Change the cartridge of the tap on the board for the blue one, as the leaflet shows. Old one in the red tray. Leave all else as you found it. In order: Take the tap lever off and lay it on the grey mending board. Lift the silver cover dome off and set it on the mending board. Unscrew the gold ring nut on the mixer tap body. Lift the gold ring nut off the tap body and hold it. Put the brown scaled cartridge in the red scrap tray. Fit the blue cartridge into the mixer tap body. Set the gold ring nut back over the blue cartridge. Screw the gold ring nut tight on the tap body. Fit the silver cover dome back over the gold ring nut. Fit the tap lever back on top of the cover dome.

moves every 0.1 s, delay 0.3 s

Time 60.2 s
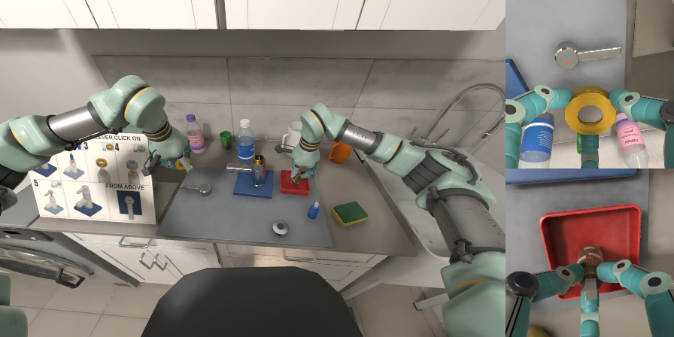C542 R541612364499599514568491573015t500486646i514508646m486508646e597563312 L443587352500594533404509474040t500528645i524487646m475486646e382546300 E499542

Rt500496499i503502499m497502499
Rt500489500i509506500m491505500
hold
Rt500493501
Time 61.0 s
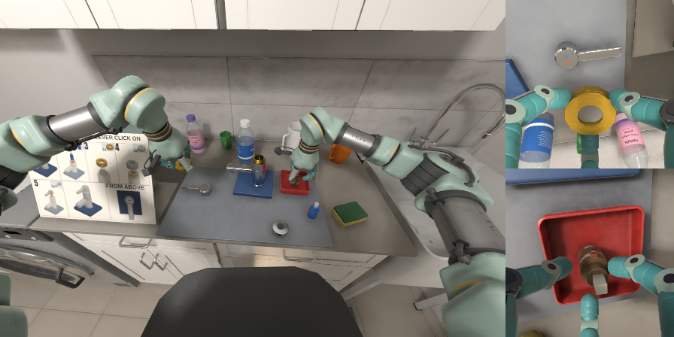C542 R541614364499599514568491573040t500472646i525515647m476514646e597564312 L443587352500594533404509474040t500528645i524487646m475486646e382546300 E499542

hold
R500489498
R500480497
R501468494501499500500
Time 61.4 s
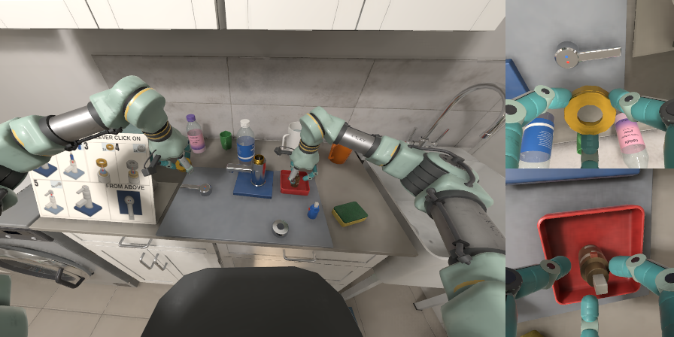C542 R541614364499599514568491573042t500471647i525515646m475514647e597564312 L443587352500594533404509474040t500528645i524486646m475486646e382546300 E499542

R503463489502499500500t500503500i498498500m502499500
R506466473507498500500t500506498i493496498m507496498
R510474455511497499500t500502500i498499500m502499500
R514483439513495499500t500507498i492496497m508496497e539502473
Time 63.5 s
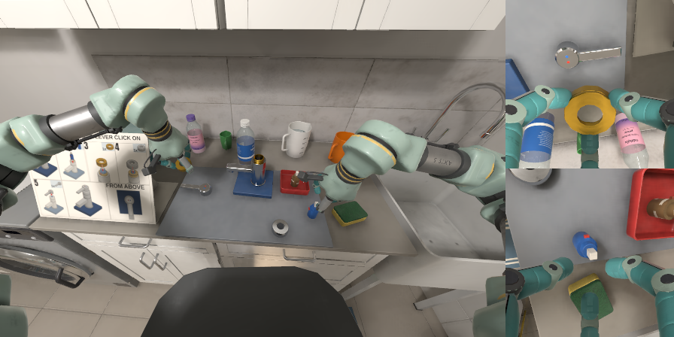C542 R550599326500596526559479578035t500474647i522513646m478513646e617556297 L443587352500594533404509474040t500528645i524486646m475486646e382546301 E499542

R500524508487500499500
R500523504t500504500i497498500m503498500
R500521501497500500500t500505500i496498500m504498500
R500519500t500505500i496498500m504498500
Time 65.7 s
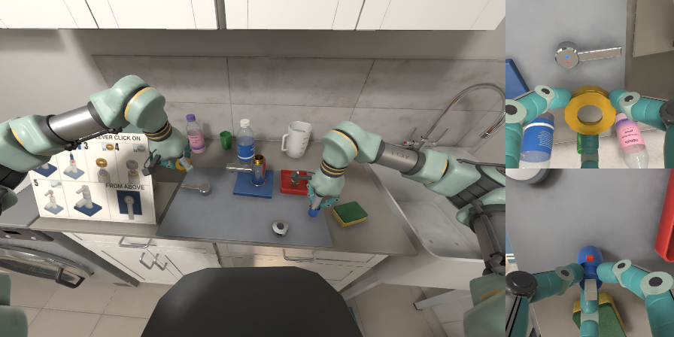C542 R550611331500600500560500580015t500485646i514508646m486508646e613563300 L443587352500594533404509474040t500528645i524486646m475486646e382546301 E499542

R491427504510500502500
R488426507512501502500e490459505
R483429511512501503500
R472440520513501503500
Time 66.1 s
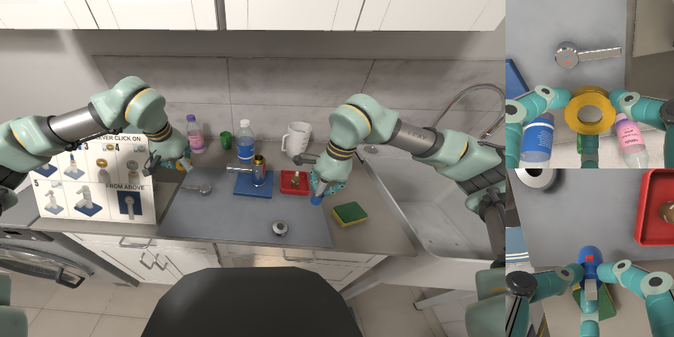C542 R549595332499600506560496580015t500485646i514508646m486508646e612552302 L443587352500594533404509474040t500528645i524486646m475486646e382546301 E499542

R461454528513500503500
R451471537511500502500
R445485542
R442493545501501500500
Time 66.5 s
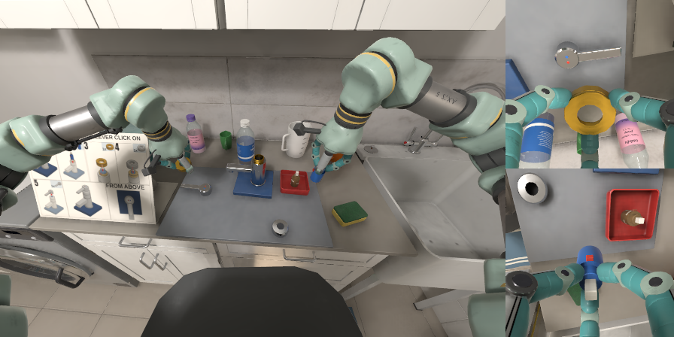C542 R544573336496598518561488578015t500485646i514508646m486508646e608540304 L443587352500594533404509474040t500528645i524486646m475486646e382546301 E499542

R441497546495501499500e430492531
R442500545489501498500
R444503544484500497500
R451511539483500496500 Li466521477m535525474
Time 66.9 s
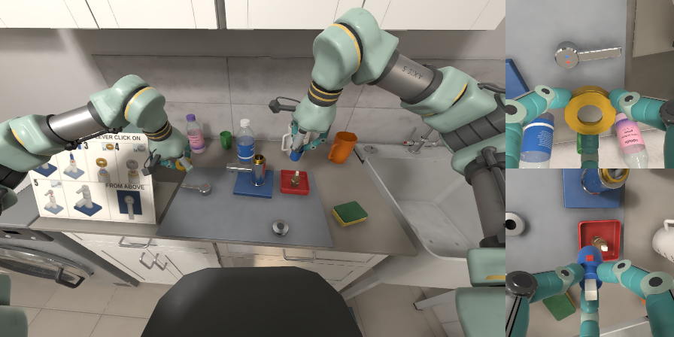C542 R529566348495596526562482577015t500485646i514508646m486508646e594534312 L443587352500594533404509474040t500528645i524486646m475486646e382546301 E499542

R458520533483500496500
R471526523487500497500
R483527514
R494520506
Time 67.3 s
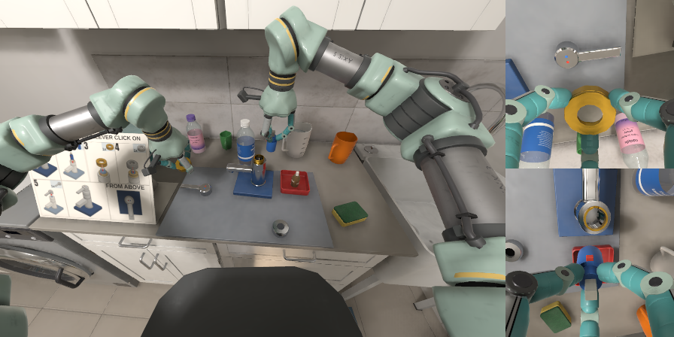C542 R512567362498599512562492578015t500485646i514508646m486508646e570530320 L443587352500594533404509474040t500528645i524486646m475486646e382546300 E499542

R499511501
hold
hold
hold
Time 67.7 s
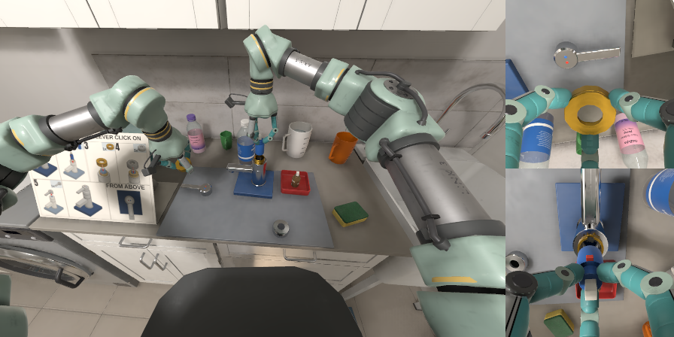C542 R504575368501600500562499579015t500485646i514508646m486508646e556532322 L443587352500594533404509474040t500528645i524486646m475486646e383546300 E499542

R501503499500502500500
R502506499500503500500
R502508499
R502507498500502501500
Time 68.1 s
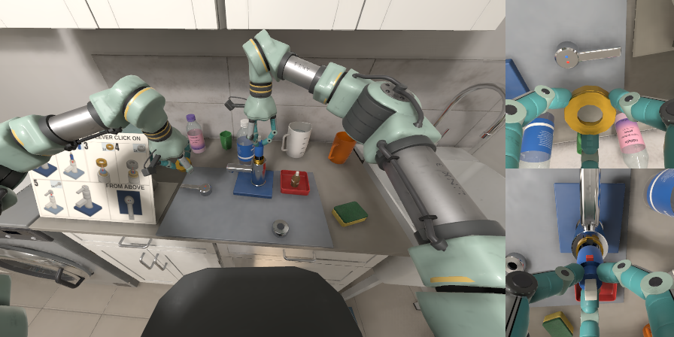C542 R504576368500600500562499579015t500485646i514508646m486508646e556533322 L443587352500594533404509474040t500528645i524486646m475486646e382546300 E499542

hold
R501503498
R501502498
R501502499
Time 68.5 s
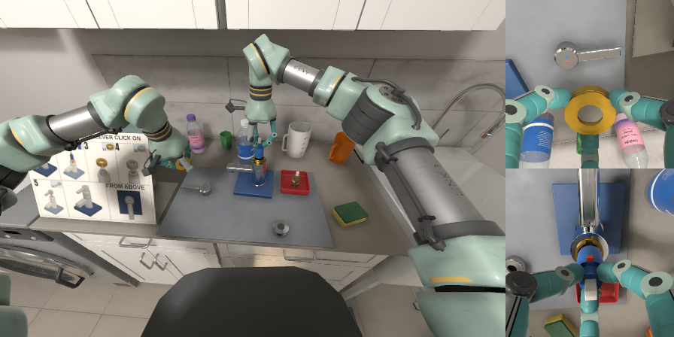C542 R504579368500600500564500577015t500485646i514508646m486508646e556534322 L443587352500594533404509474040t500528645i524486646m475486646e382546300 E499542

R502502499
R502502499
R502502498
R501502498
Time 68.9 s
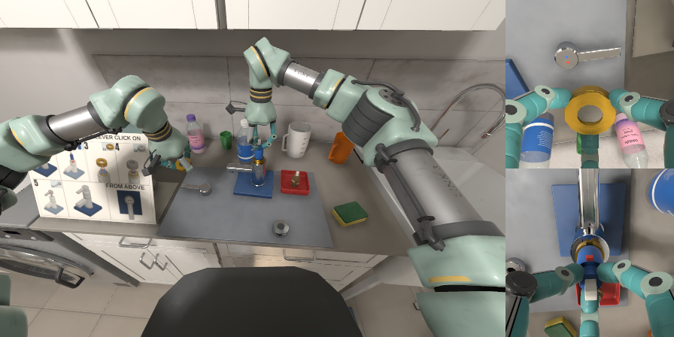C542 R504580368500600500564500577015t500485646i514508646m486508646e557535323 L443587352500594533404509474040t500528645i524486646m475486646e382546300 E499542

R501501498
hold
hold
hold
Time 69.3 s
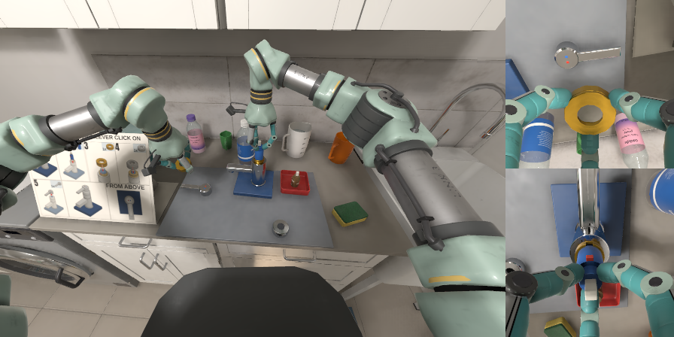C542 R504581368500600500564500577015t500485645i514508646m486508646e557536323 L443587352500594533404509474040t500528645i524486646m475486646e382546300 E499542

Rt500518490i475487482m525486482
hold
R502499498
hold
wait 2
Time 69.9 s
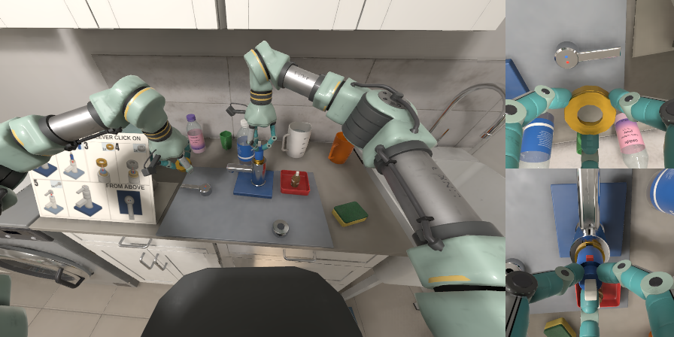C542 R504581368500600500564500577015t500485646i514508646m486508646e557536323 L443587352500594533404509474040t500528645i524486646m475486646e382546300 E499542

R501505498
R501511498
R501517499e498517503
R502519499
R502517499
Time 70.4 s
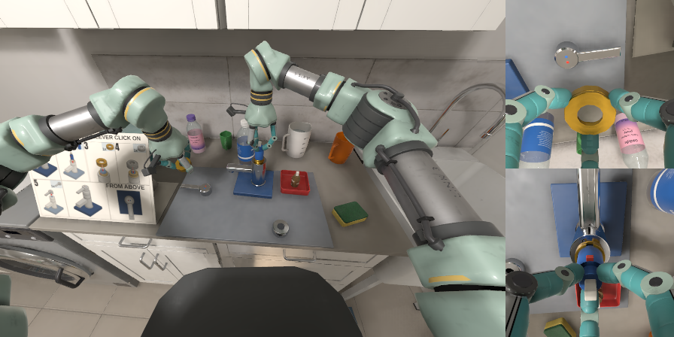C542 R504581368500600500564500577015t500485646i514508645m486508646e558537323 L443587352500594533404509474040t500528645i524486646m475486646e382546300 E499542

R501513498500500500500
R501510498
R501508498
hold
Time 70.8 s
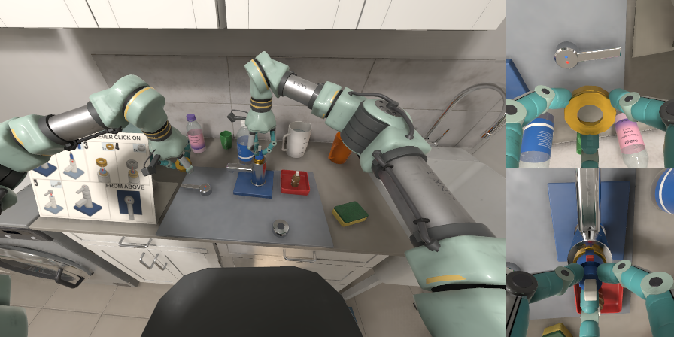C542 R504587368500600500564500577015t500485646i514508645m486508646e558541323 L443587352500594533404509474040t500528645i524486646m475486646e382546300 E499542

hold
hold
Rt500514493i481490488m520489488
Rt500505498i493496497m507496497
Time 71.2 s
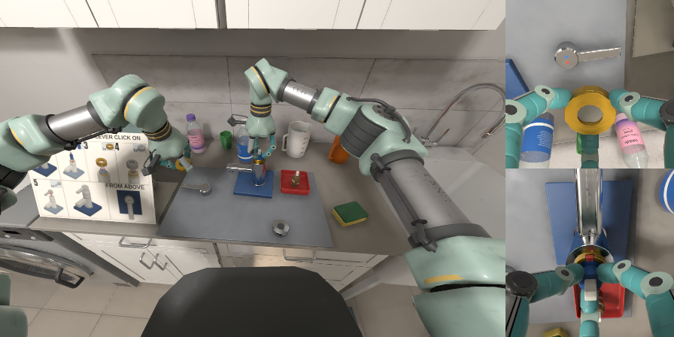C542 R504590368500600500564500577015t500485646i514508645m486508646e559543324 L443586352500594533404509474040t500528645i524486646m475486646e383546300 E499542

Rt500499500i501500500m499500500
Rt500498500i501501500m498501500
Rt500497500i502502500m498501500
Rt500496500i503502500m497502500
Rt500492500i507504500m493504500
Ri508504500m492505500
Ri507504501m493505501
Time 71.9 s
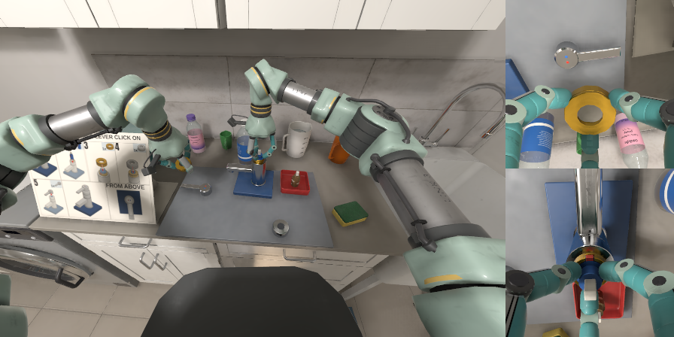C542 R504590368500600500564500577021t500482646i516510646m484509646e559543324 L443587352500594533404509474040t500528645i524486646m475486646e383546300 E499542

Ri502501501m498502501
Rm500500501
Rm501499500
R501497499i499499500
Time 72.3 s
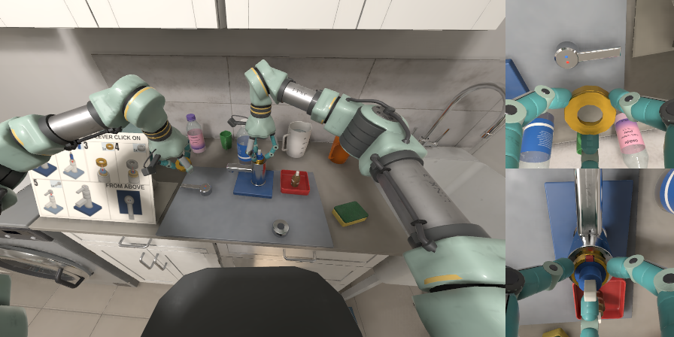C542 R504590368500600500564500577038t500475646i524514646m477514646e559543324 L443587352500594533404509474040t500528645i524486646m475486646e383546300 E499542

R501491499
R501482498
R502471497
R503464492501500500500t500495501i504502500m496502500
R508469479504500501500t500486501i511507500m489506500
R513479463508500503500t500485500i513507500m488507500e539502496 L502498499
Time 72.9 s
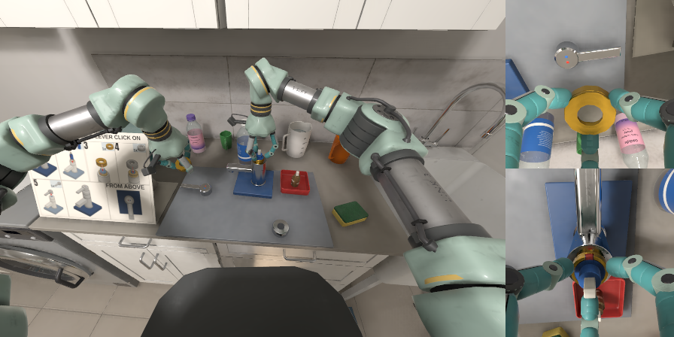C542 R504589368500600500564500577036t500474646i523513647m477513647e558542324 L443587352500594533404509474040t500528645i524486646m475486646e382546300 E499542

R519491448511500504500 L509497501
R522499438513500505500 L519495503500500499500
R524505433514500506500m498501500 L535493508500501498500
R524510431513500506500 L551490512500501496500
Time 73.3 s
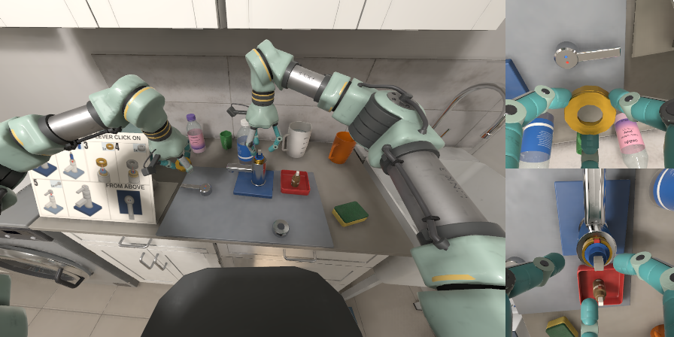C542 R506580364499600503564498577057t500462647i531518647m469518647e563537322 L443587352500594533404510474040t500528645i524486646m475486646e383546300 E499542

R524517431511500505500e543528488 L563488516499501496500
R523525434508500504500e535531489 L571487518497501496500
R521535439505500502500e527535491 L575486519494500497500
R519543444e519540492 L576486519492500498500
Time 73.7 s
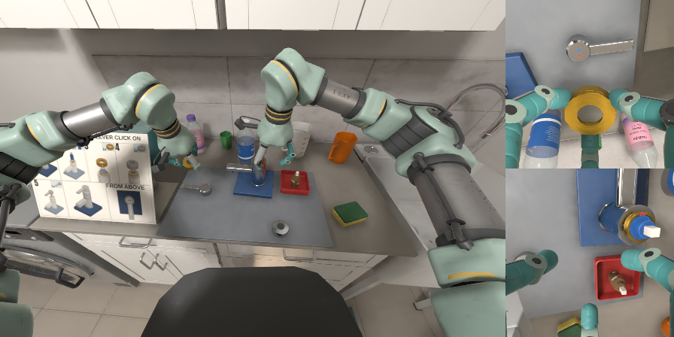C542 R512581346494598518564490576067t500458646i536520647m464520647e580544320 L451585354502594533404511475040t500528645i524486646m475486646e388545305 E499542

R516550452499500500500e515541492 L577486520488500500500
R514553459496500499500e511542492 L576486520484500502500
R510545469495500498500e508535493 L570487518482500503500
R507535478 L562489516483500504500
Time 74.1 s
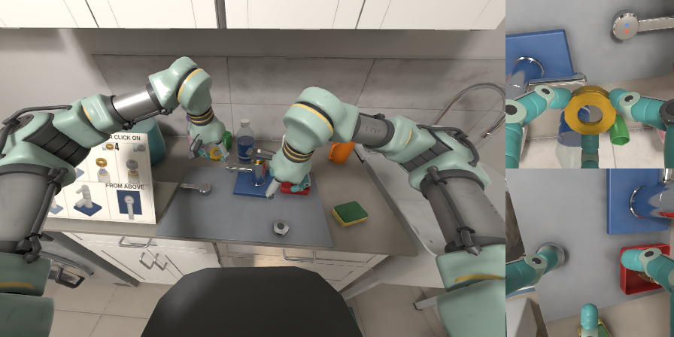C542 R518589327491596526565486575067t500458646i536520647m464520647e590553316 L472581360506596528404513474040t500528645i524486646m475486646e407542316 E499542

R504522485497500499500 L551492513485500503500
R501513491 L537500509489500502500
R500506494 L524508505493500501500
L511508502
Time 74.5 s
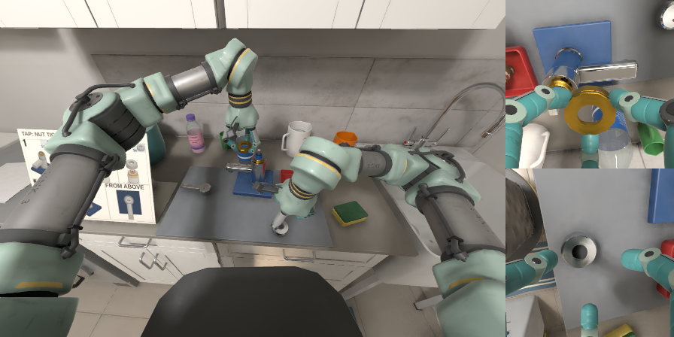C542 R521604316492597522565488575067t500458646i536520647m464520647e592564314 L494578365503599511404505473040t500528645i524486646m475486646e434535322 E499542

L504506501499500500500
hold
hold
L499499498
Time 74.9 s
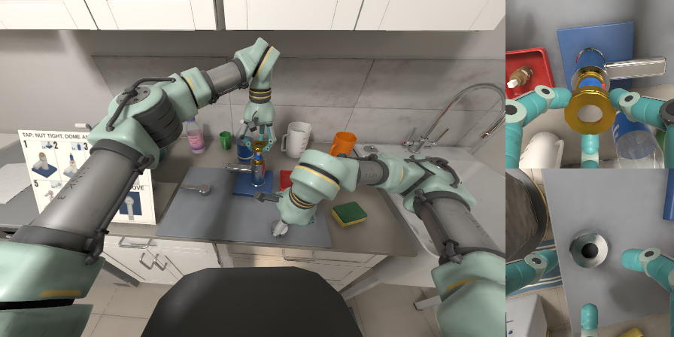C542 R521608314492598521565489576067t500458646i536520647m464520647e592567314 L504580368500600500404500473040t500528645i524486646m475486646e451534322 E499542

hold
hold
hold
R498499500 L497499498
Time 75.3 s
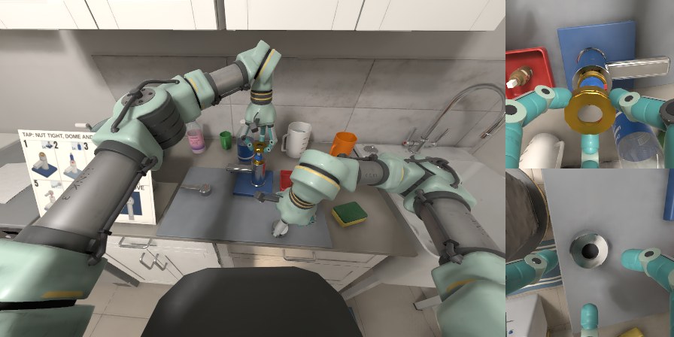C542 R522608314492598521565489576067t500458646i536520647m464520647e593567313 L505581368500600500404500473040t500528645i524486646m475486646e452534322 E499542

R497499500
L497499498
hold
hold
L498498498t499469483i467522477m536524474
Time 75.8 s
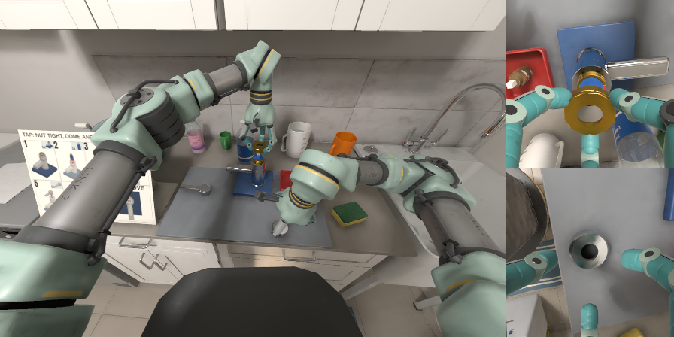C542 R521608315492598521565489576067t500458646i536520647m464520647e592567314 L504581368500600500404500473040t500528645i524486646m475486646e452535322 E499542

hold
hold
L498503498
L498508498
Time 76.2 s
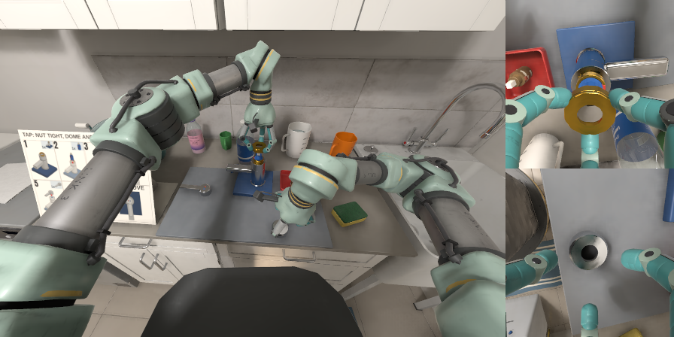C542 R521608315492598521565489576067t500458646i536520647m464520647e592567314 L504581368500600500404500473040t500528645i524487646m475486646e451535322 E499542

L498515498
L498518499
L499518499
L499516499
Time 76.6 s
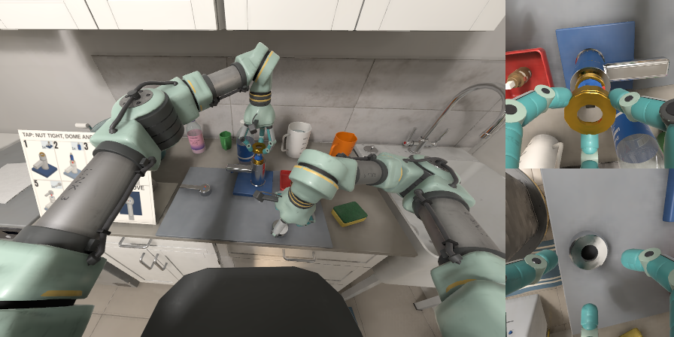C542 R521608315492598521565489576067t500458646i536520647m464520647e592567314 L504582368500600500404500473040t500528645i524487646m476486646e451535322 E499542

L499512498e502514502
L499508498
L499504498
L499503498500499500500
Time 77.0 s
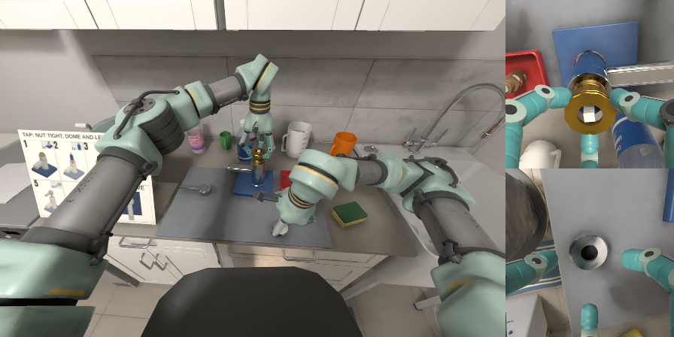C542 R521608315492598521565489576067t500458646i536520647m464520647e592567314 L504588368500600500404500473040t500528645i524487646m476486646e450539323 E499542

L499502498500495500500
L499502499500489500500
L498501499500485500500
L498500499500482500500
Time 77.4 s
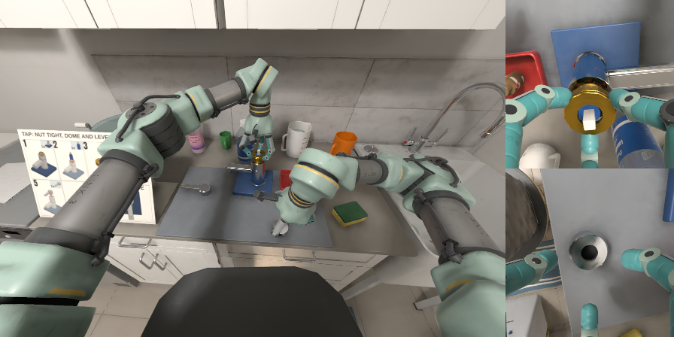C542 R521608315492598521565489576067t500458646i536520647m464520647e592567314 L504590368500600500404500472040t500528645i524487646m476486646e450541323 E499542

L498499498500482500500
L498499497500481500500
L499500497500481500500
L500500497500481500500
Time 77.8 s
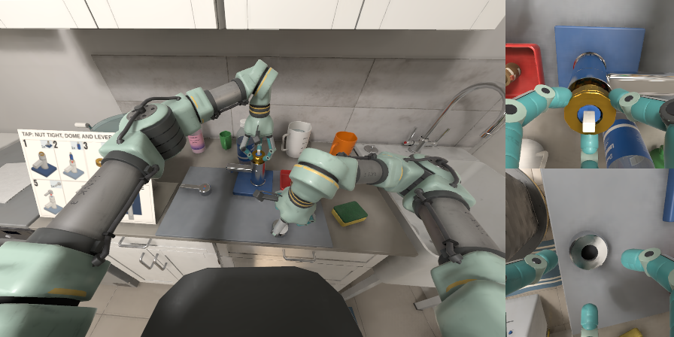C542 R521608315492598521565489576067t500458646i536520647m464520647e592567314 L504590368500600500409500458040t500528645i524487646m476486646e450542323 E499542

L500500498500481500500
L501500498500482500500t499469483i466520477m535525474
L501500499500482500500
L500500500500482500500
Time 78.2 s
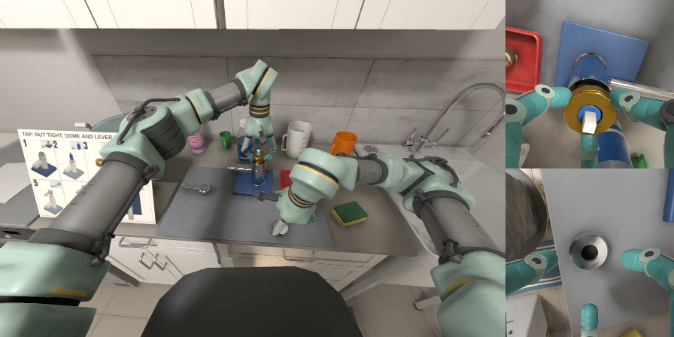C542 R521608315492598521565489576067t500458646i536520647m464520647e592567314 L504590368500600500419500441040t500528645i524487646m476486646e449543323 E499542

L499500500500481500500
L498500500500481500500
L498500499500481500500
L498501498500482500500
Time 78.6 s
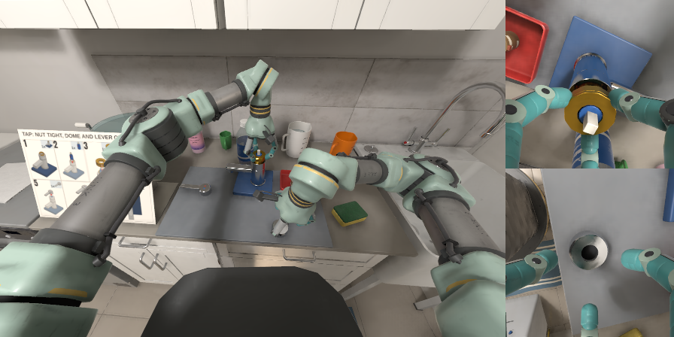C542 R521608315492598521565489576067t500458646i536520647m464520647e592567314 L504590368500600500432500427040t500528645i524487646m475486646e450543323 E499542

L498501498500487500500
L499502498
hold
L499501498
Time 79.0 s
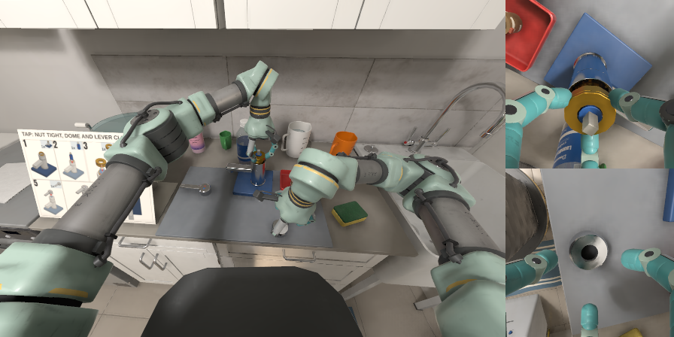C542 R521608315492598521565489576067t500458646i536520647m464520647e592567314 L504591368500600500447500415040t500528645i524486646m475486646e450544323 E499542

hold
hold
hold
L499499498500514500500
L499499498500529500500
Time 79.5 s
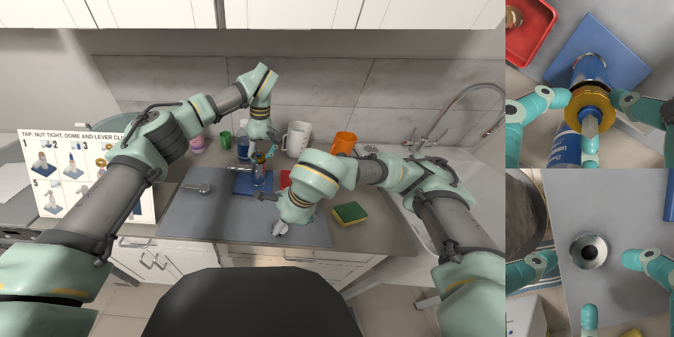C542 R521608315492598521565489576067t500458646i536520647m464520647e592567314 L504592368500600500451500413040t500528645i524486646m475486646e450545323 E499542

L499499498500548500500
L499499498500562500500
L499499498500570500500t499469483i467521478m535524475
L499499498500574500500
